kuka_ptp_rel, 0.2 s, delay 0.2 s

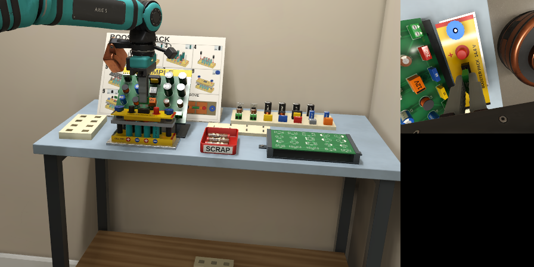R joints 26 -4 101 0 82 -114, 565 -246 985, 0 0 -100, -100 4 0, 8. Camera -696 -525 1312, 94 9 -32, 10 -99 3

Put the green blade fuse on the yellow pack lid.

PTP_REL {A1 -0.05, A2 0.12, A3 0.81, A4 -0.01, A5 -0.91, A6 0.06}
GRIP(0.0)
